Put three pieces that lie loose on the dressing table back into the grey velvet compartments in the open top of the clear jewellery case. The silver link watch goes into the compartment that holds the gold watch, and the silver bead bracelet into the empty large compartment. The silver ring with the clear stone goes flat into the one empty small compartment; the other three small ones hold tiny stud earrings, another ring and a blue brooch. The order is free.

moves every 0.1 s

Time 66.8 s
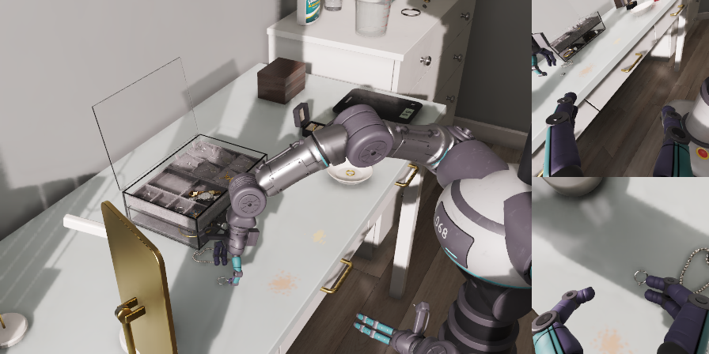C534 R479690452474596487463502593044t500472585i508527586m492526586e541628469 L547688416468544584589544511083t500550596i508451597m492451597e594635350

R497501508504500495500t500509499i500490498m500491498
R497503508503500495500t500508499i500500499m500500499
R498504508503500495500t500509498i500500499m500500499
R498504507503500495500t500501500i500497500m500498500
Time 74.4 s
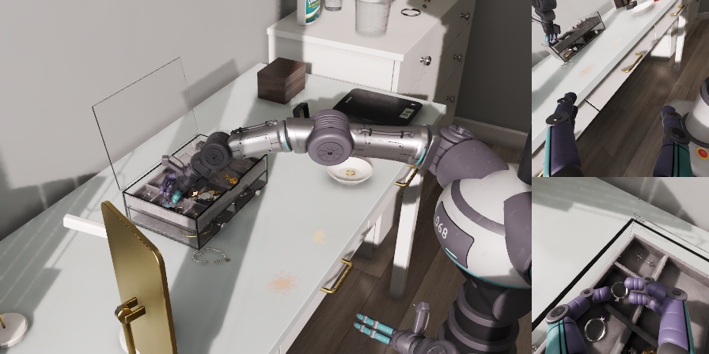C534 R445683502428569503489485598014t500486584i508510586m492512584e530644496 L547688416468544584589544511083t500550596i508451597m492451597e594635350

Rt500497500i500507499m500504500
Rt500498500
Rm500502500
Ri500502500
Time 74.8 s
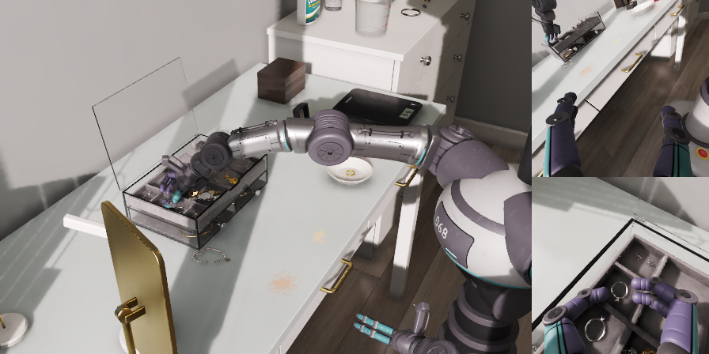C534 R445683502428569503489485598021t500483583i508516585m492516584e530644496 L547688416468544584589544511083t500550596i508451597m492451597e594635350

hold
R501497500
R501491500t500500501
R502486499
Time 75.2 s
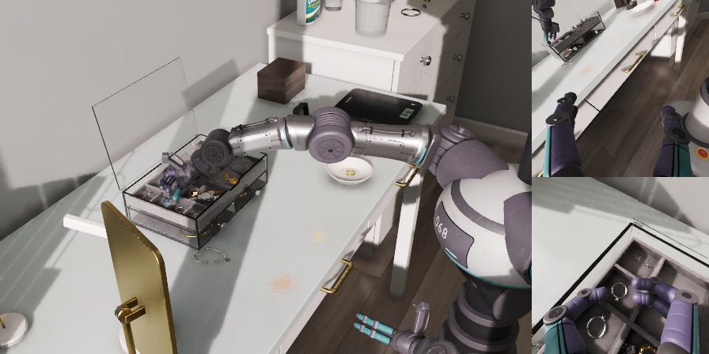C534 R445682502428569503489485598021t500483584i508516585m492516584e530643496 L547688416468544584589544511083t500550596i508451597m492451597e594635350

R504485498500500499500
R507487494500499497500
R511492488500498493500
R517496483501498488500
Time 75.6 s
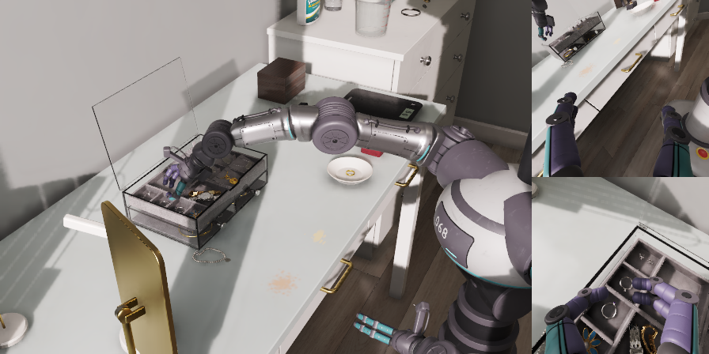C534 R449677498433575502486486598021t500483584i508516585m492516584e532637494 L547688416468544584589544511083t500550596i508451597m492451597e594635350

R522498478502497485500
R525499475502497484500
R526499474502497483500
R526499474502497483500
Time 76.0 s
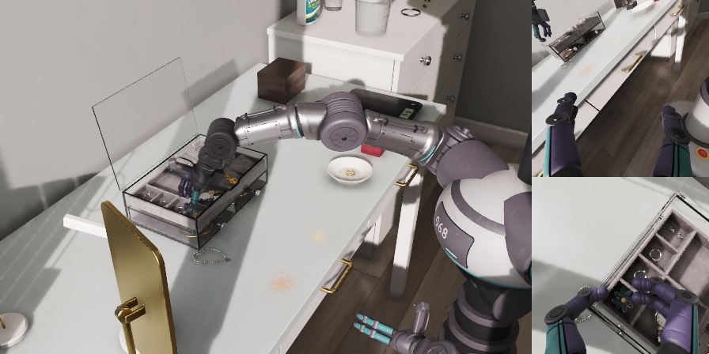C534 R459677488453588502479487597021t500483584i508516585m492516584e534631487 L547688416468544584589544511083t500550596i508451597m492451597e594635350

R526500474502496483500
R525500473502496483500
R525501473502496482500
R524506476502497484500
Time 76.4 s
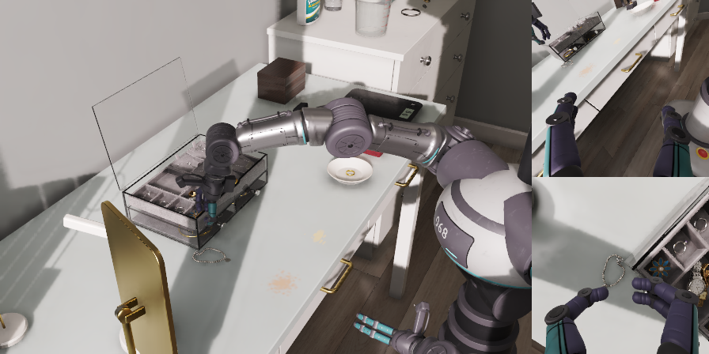C534 R470677476477597502471491595021t500483584i508516585m492516584e535631481 L547688416468544584589544511083t500550596i508451597m492451597e594635350

R520514480501497486500
R514521486501498490500
R506525493
R501520498
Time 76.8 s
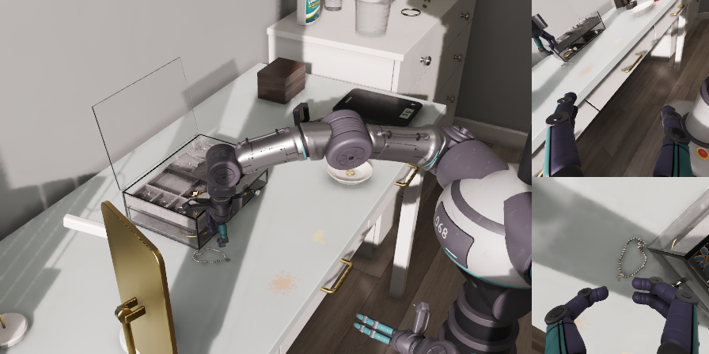C534 R475685471488599503468493594021t500483584i508516585m492516584e535635478 L547688416468544584589544511083t500550596i508451597m492451597e594635350

R500510501
hold
hold
hold
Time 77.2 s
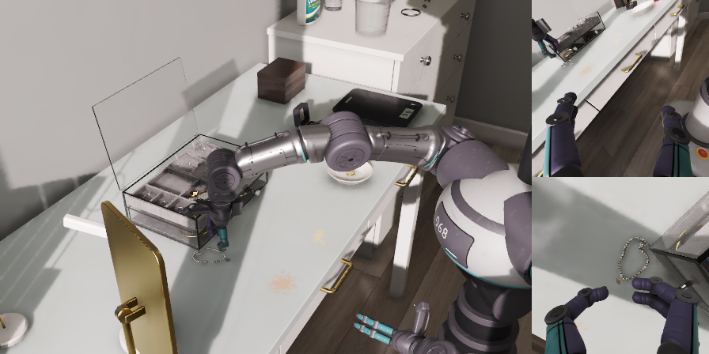C534 R475688471488599503468493594021t500483584i508516585m492516584e534636478 L547688416468544584589544511083t500550596i508451597m492451597e594635350

hold
R510501502t500502500i500498500m500499501
R521505504500499499500t500503500m500498501
R523514505500496498500t500503499i500498499m500498500
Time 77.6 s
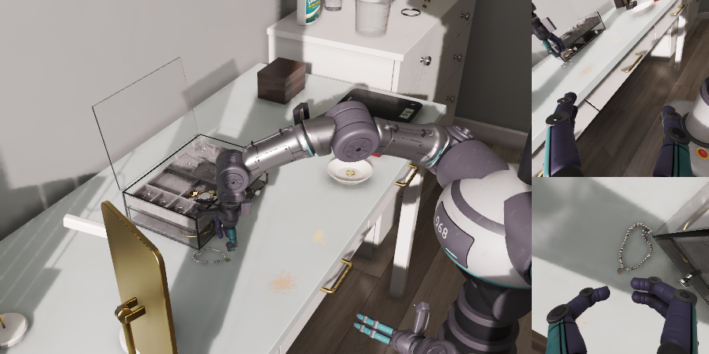C534 R480689472489599503466494594018t500485584i508514585m492515585e537630476 L547688416468544584589544511083t500550596i508451597m492451597e594635350

R516522505499494497500t500501500i500499500m500499500
R498520501499495497500
R482514497500497498500t500502499i500497499m500497499
R479509496500498499500t500500499i500499500m500499500
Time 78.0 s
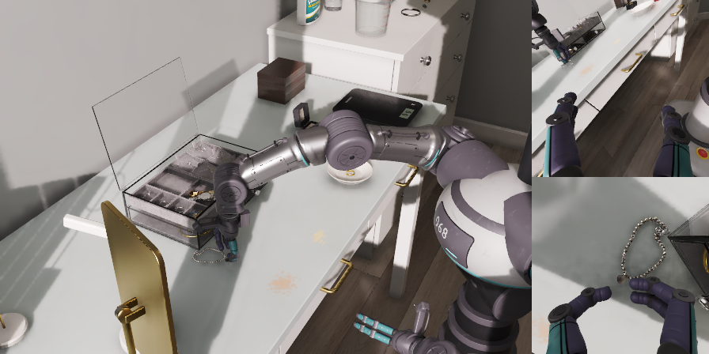C534 R479697472492600501460496592016t500486584i508514585m492514585e535635477 L547688416468544584589544511083t500550596i508451597m492451597e594635350

R484506497t500500499
R490507498t500503499i500497499m500497499
R495508499t500499500i500499500m500499500
R499509500t500502499i500497499m500497499
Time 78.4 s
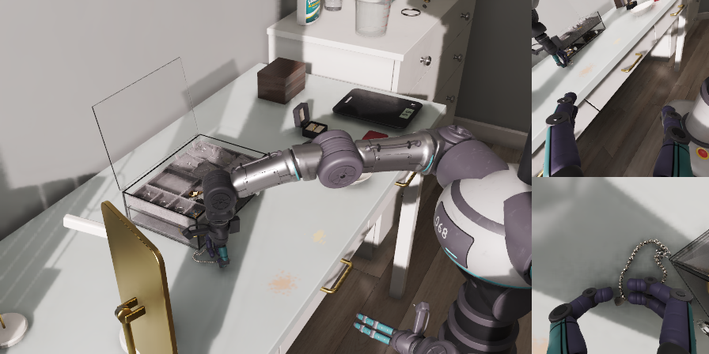C534 R474700471492600501460496591013t500487583i508511584m492511584e532646480 L547688416468544584589544511083t500550596i508451597m492451597e594635350

R500508500t500500501i500501501m500500501
R500505500t500500501i500501501
hold
Rm500501501
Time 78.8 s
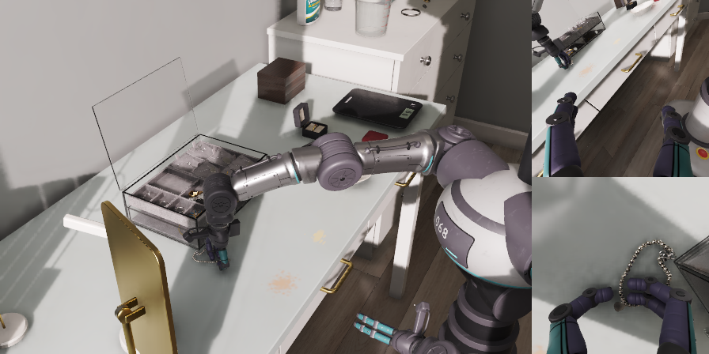C534 R474702471492600501460496591012t500488583i508512585m492511584e531648480 L547688416468544584589544511083t500550596i508451597m492451597e594635350

Rm500502501
Rt500501501i500498500m500499501
Rt500504501i500495500m500496501
hold
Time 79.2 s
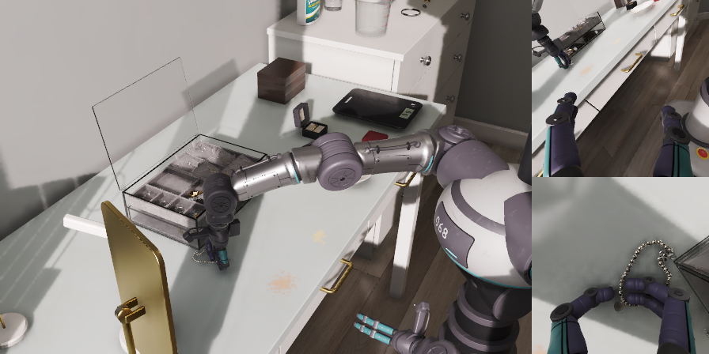C534 R474702471492600501460496591008t500490583i508509585m492509584e531648480 L547688416468544584589544511083t500550596i508451597m492451597e594635350

Rt500504501i500495500m500496501
Rt500503501i500495500m500496501
Rt500503501i500495500m500496501
Rt500503501i500495500m500496501
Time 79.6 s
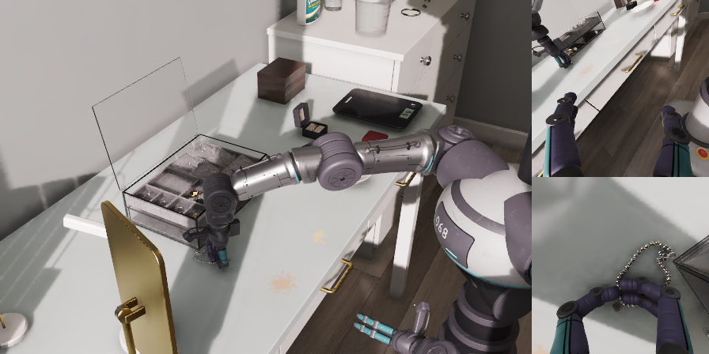C534 R474702471492600501460496591000t500493584i508505585m492506584e531648480 L547688416468544584589544511083t500550596i508451597m492451597e594635350

Rt500503501m500496501
Rt500500499i500499499m500500499
Rt500502498i500498498m500499499
hold
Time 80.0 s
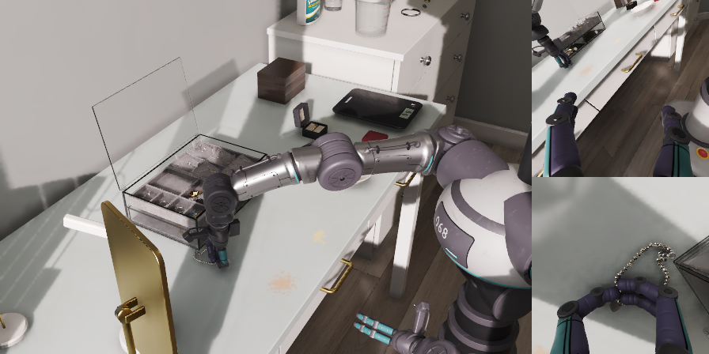C534 R474702471492600501460496591000t500494583i508503585m492504584e531648480 L547688416468544584589544511083t500550596i508451597m492451597e594635350

R501498500t500503499i500497499m500497500
R501493500
R500489500
R500487500
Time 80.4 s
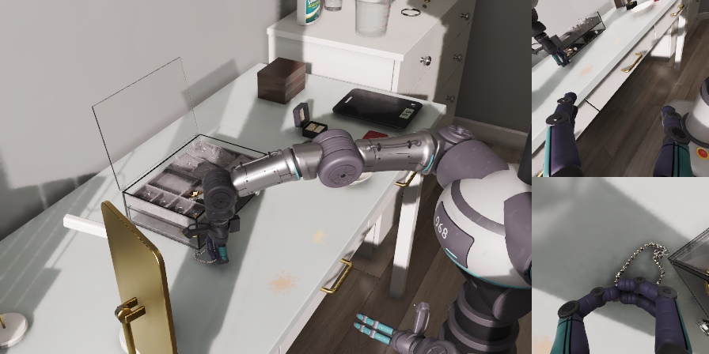C534 R474699471492600501460496591000t500494584i508503585m492504585e532646480 L547688416468544584589544511083t500550596i508451597m492451597e594635350

R502482501
R503475501
R504468500
R504464501
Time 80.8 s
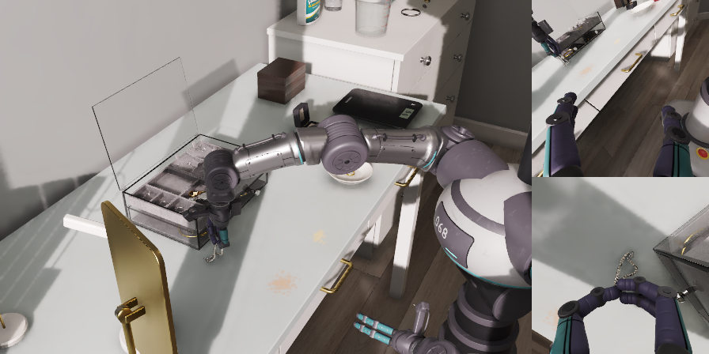C534 R476687471492600501460496591000t500494584i508503585m492504585e533638479 L547688416468544584589544511083t500550596i508451597m492451597e594635350

R504465501
R503470501
R502482500
hold
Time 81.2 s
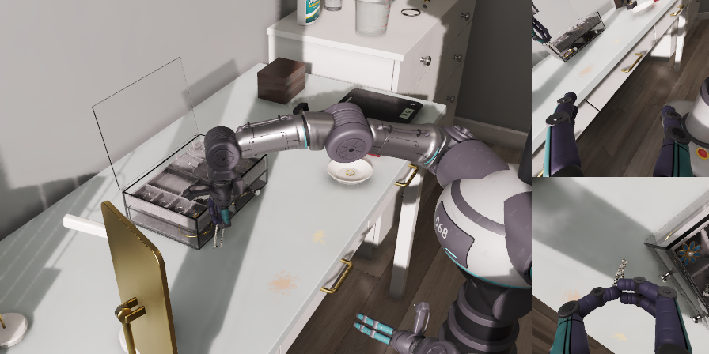C534 R477677472492600501460496591000t500494584i508503585m492504585e535632480 L547688416468544584589544511083t500550596i508451597m492451597e594635350

R500499500500499499500
hold
R500500500500500500500
hold
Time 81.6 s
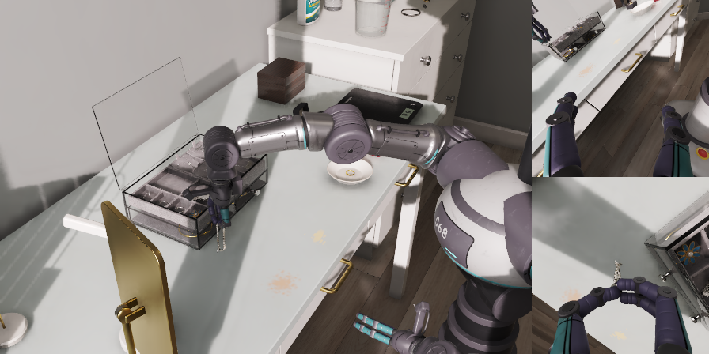C534 R477677472493600501459496591000t500494584i508503585m492504585e535633480 L547688416468544584589544511083t500550596i508451597m492451597e594635350

Rt500503498m500497498
R500498501
R497488505500501503500
R494476509499502506500
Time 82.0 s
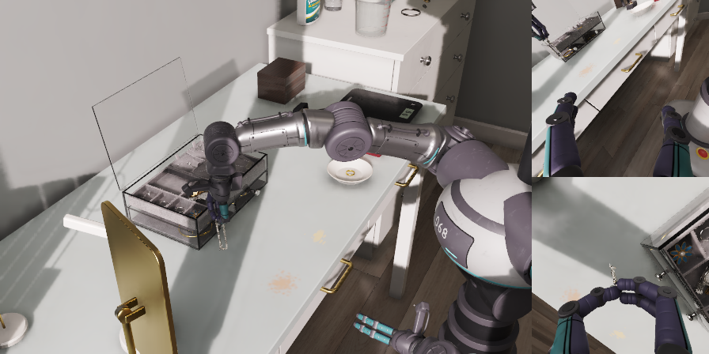C534 R476674473490599501460495592000t500494584i508503585m492504585e535632480 L547688416468544584589544511083t500550596i508451597m492451597e594635350

R492465514499503509500
R490461517499504511500
R486467522498505513500
R483476526498506514500
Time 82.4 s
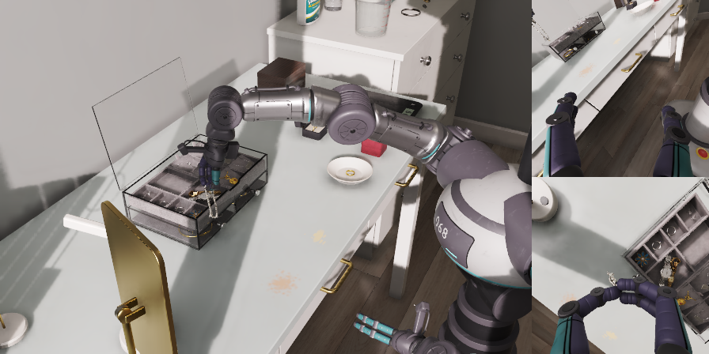C534 R471660480476597500466491594000t500494584i508503585m492503585e537626484 L547688416468544584589544511083t500550596i508451597m492451597e594635350

R481486530498508515500
R480494531498508516500
R479499532499508516500
R478500533499508515500
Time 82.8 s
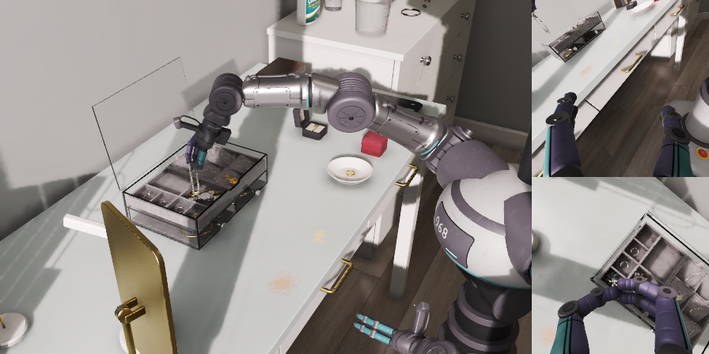C534 R462657495452588503481487597000t500494584i508503585m492503585e538623490 L547688416468544584589544511083t500550596i508451597m492451597e594635350

R478501533498509515500
R479501533498509516500
R479500532498508516500
R479502532498508516500
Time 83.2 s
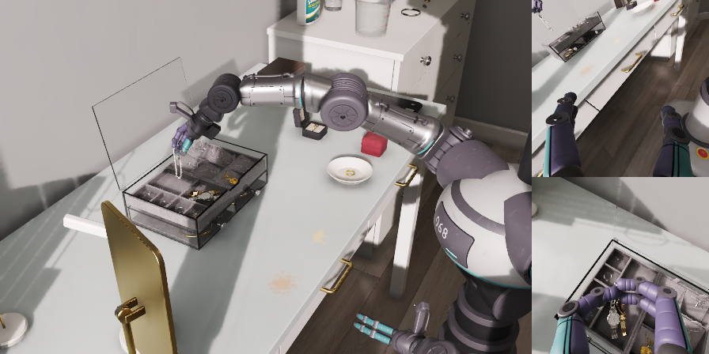C534 R452657509434574507497487599000t500494584i508503585m492503585e536626497 L547688416468544584589544511083t500550596i508451597m492451597e594635350

R479507531498508515500
R482511528499507514500
R487516520499505510500
R492520512499503505500
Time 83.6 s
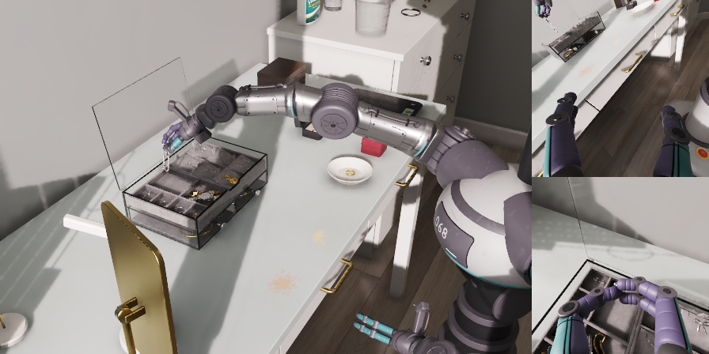C534 R446661519423563513507489599000t500494584i508503585m492503585e533633502 L547688416468544584589544511083t500550596i508451597m492451597e594635350

R497523505499501500500
R501525500500500498500
R503523497500500495500
R505519496499500493500
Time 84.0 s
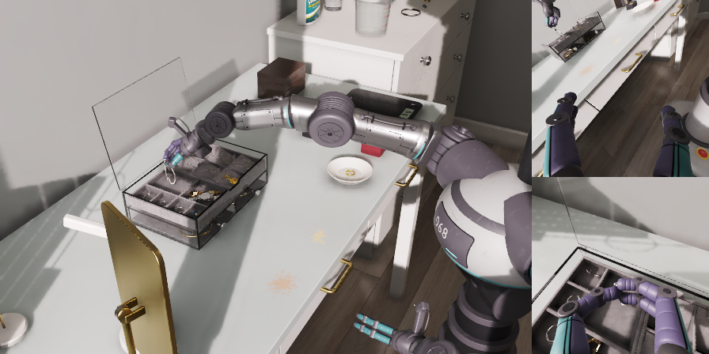C534 R445671520425565513508489599000t500494584i508503585m492503585e532638503 L547688416468544584589544511083t500550596i508451597m492451597e594635350

R506517496498500492500
R507517496498500492500
R508517495499500492500
R508516495499500493500
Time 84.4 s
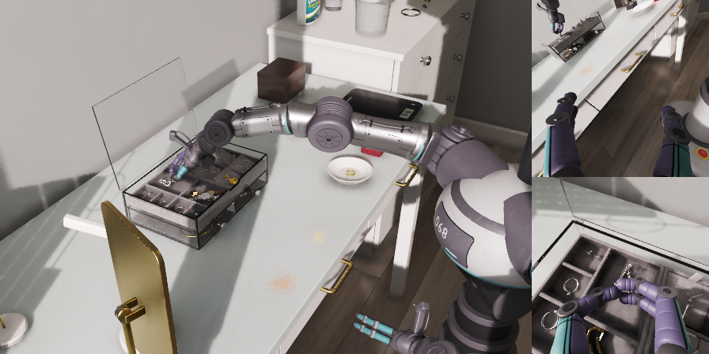C534 R448679518433573511507491599000t500494584i508503585m492503585e531641502 L547688416468544584589544511083t500550596i508451597m492451597e594635350

R506514496499500494500
R505512497499500495500
R503507498499500497500
hold
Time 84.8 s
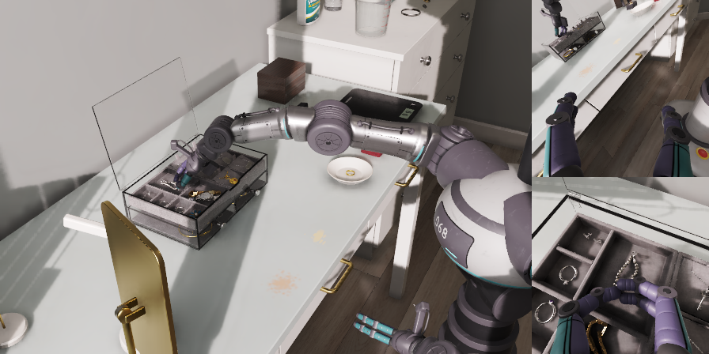C534 R450684516438578510506492599000t500494584i508503585m492503585e531642501 L547688416468544584589544511083t500550596i508451597m492451597e594635350

hold
hold
Rt500501499i500499500m500498499
Rt500500499i500499500m500499500
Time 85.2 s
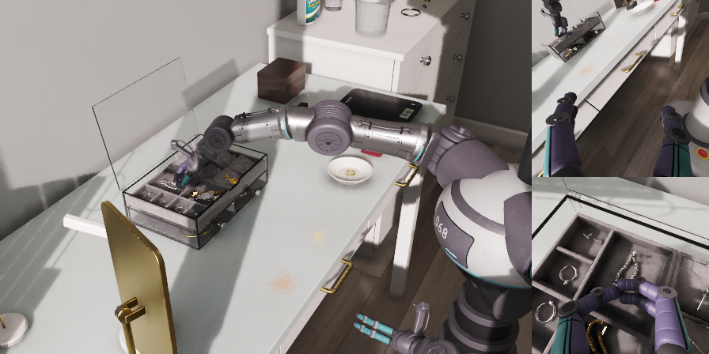C534 R450684516438578510506492600000t500494584i508503585m492503585e531642501 L547688416468544584589544511083t500550596i508451597m492451597e594635350

Rt500499500i500501500m500501500
Rt500499500
Rt500499500i500502500m500502500
Rt500498500i500502500m500502500
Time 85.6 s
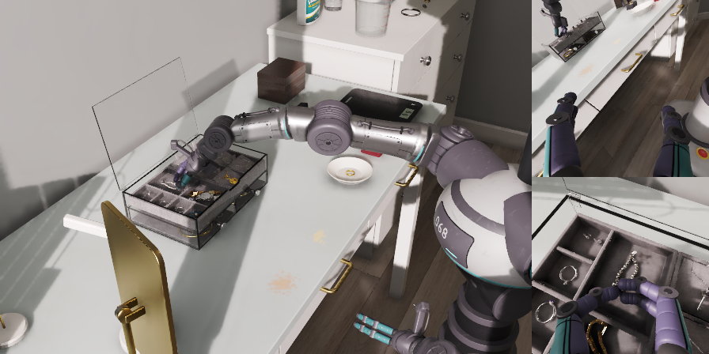C534 R450684516438578510506492600000t500493584i508503585m492504585e531642501 L547688416468544584589544511083t500550596i508451597m492451597e594635350

Rt500495500i500507500m500506500
Rt500493500i500509500m500508500
Rt500495500
hold
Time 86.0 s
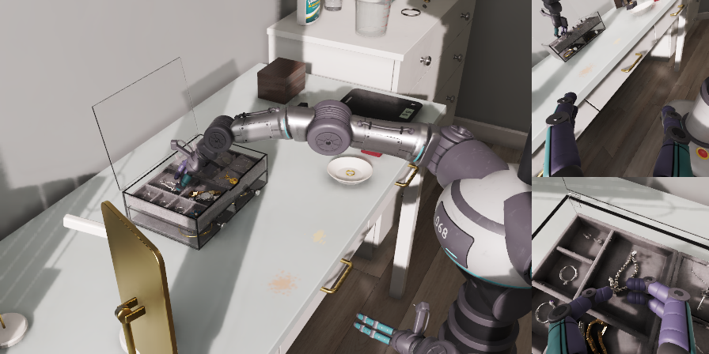C534 R450684516438578510506492600012t500487584i508511585m492511585e531642501 L547688416468544584589544511083t500550596i508451597m492451597e594635350

hold
Ri500501499
R501496500
R501489500
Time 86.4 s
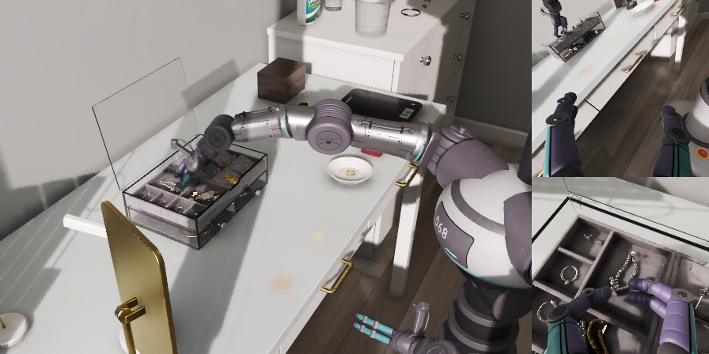C534 R451683516438578510506492600015t500486584i508513585m492513585e531642501 L547688416468544584589544511083t500550596i508451597m492451597e594635350

R501483500
R502480500
R505476499
R508472499
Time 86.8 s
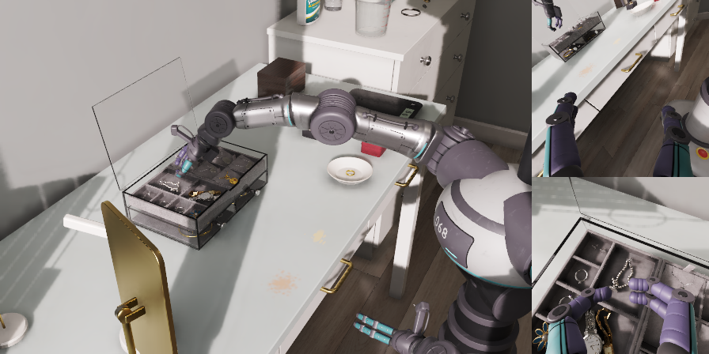C534 R452674516438578510506492600015t500486584i508513584m492513585e532636501 L547688416468544584589544511083t500550596i508451597m492451597e594635350

R507477499
R504488500
hold
hold
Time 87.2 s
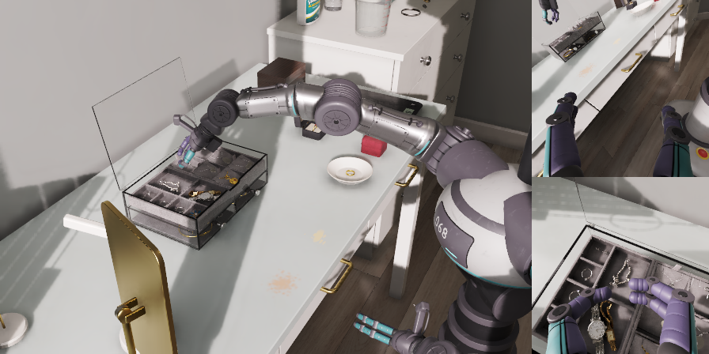C534 R454669516438578510506492599015t500486584i508513584m492513585e534630500 L547688416468544584589544511083t500550596i508451597m492451597e594635350

hold
R511495498499501498500t500497500i500503500m500504500
R523489496498502497500t500493500i500507500m500507500
R533483495497503497500t500490501i500510500m500510500
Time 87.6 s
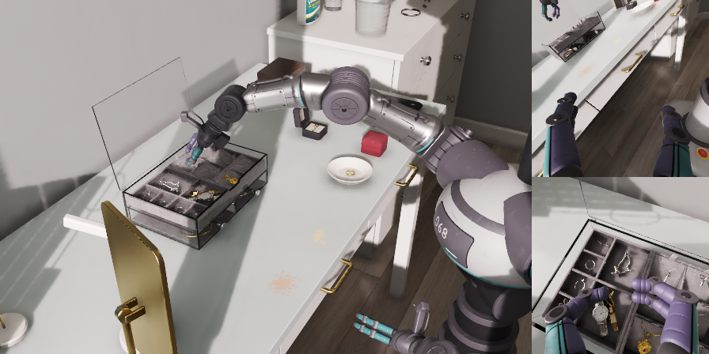C534 R460666515441580510508494599023t500483584i508517585m492517585e537624499 L547688416468544584589544511083t500550596i508451597m492451597e594635350

R538481495497504496500t500489500i500511500m500511500
R540481495497504495500t500488502i500511502m500511502
R537483495496504495500t500488504i500512505m500512504e527472489
R530487496497504496500t500489506i500512506m500512506e522480490
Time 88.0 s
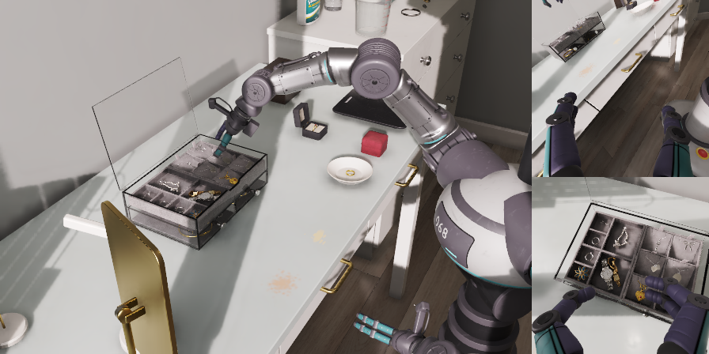C534 R476659513446584509514499599050t500469587i508530588m492530588e549609495 L547688416468544584589544511083t500550596i508451597m492451597e594635350

R521490497498503498500i500508505
R512495498499501499500m500504503
hold
R500500500
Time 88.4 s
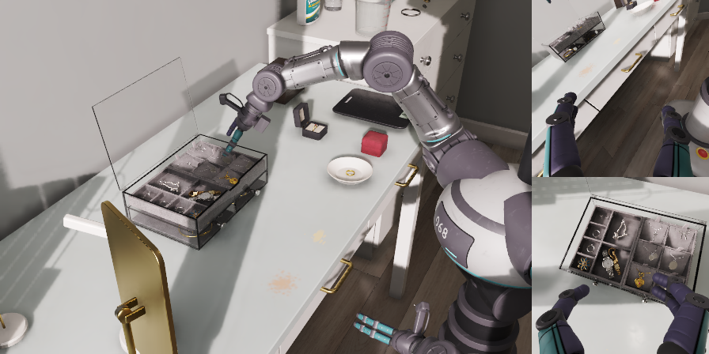C534 R480657512447585509516500599061t500463591i508536592m492536592e554605493 L547688416468544584589544511083t500550596i508451597m492451597e594635350

hold
hold
hold
hold
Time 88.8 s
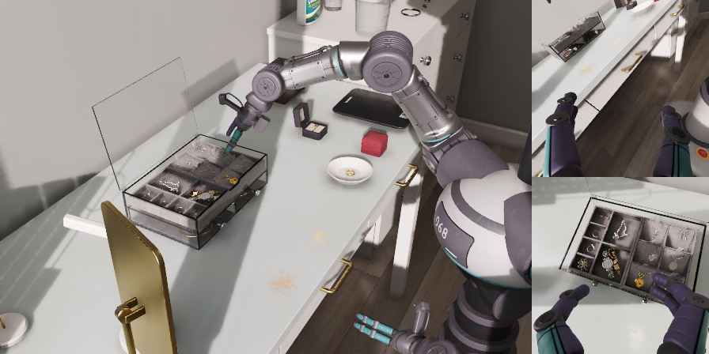C534 R480657512447585509516500599061t500464591i508536592m492536592e554605493 L547688416468544584589544511083t500550596i508451597m492451597e594635350

hold
hold
hold
hold
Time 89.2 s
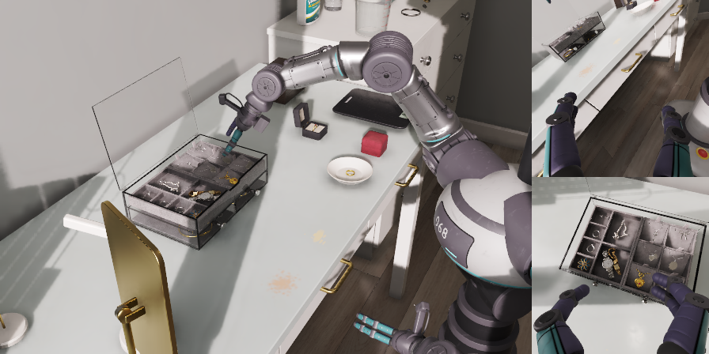C534 R480657512447585509516500599061t500464591i508536592m492536592e554605493 L547688416468544584589544511083t500550596i508451597m492451597e594635350

hold
hold
hold
hold
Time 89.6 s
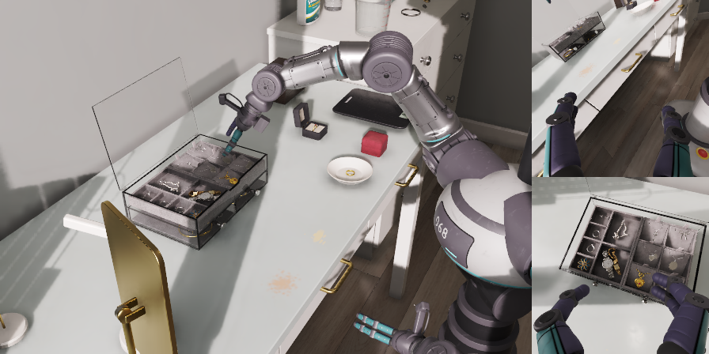C534 R480657512447585509516500599061t500464591i508536592m492536592e554605493 L547688416468544584589544511083t500550596i508451597m492451597e594635350

done
